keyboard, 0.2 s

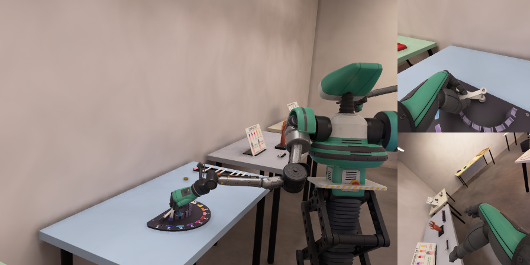R 860 203 1972, -39 34 85, 92 12 37, 96, tips 15 -12 123, 21 106 124, 4 106 125, -13 107 122, -28 104 102. L -73 616 1394, -21 84 50, 95 5 32, 1, tips 16 -35 125, 16 -57 126, 7 -44 70, -10 -41 61, -22 -40 56. Base. Camera 677, 1 20 98, 100 -4 0

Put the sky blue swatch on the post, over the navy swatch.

L> f11 j1 x1
